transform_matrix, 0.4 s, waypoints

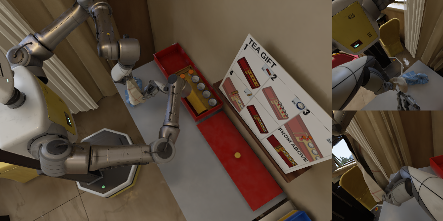R 492 -16 159, -85 1 -53, 5 100 -5, 0, tips 17 41 135, 19 55 135, 7 47 78, -11 44 69. L 456 0 357, 32 8 -94, 94 -16 30, 0, tips 17 -42 135, 19 -57 136, 7 -48 67, -11 -46 60. Base. Camera 402 -562 1169, 14 37 -92, 88 -48 -6
right matrix: -0.524 0.046 -0.850 0.492 0.065 0.998 0.014 -0.016 0.849 -0.048 -0.526 0.159; gripper: 0.000; thumb: 0.017 0.041 0.135; index: 0.019 0.055 0.135; middle: 0.007 0.047 0.078; ring: -0.011 0.044 0.069
left matrix: 0.131 0.938 0.320 0.456 0.983 -0.165 0.081 0.000 0.129 0.304 -0.944 0.357; gripper: 0.000; thumb: 0.017 -0.042 0.135; index: 0.019 -0.057 0.136; middle: 0.007 -0.048 0.067; ring: -0.011 -0.046 0.060
base: 0.000 0.000 0.000

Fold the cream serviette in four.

right thumb: 0.019 0.063 0.127; index: 0.021 0.036 0.126; middle: 0.007 0.047 0.074; ring: -0.011 0.044 0.064
left thumb: 0.020 -0.065 0.126; index: 0.022 -0.034 0.126
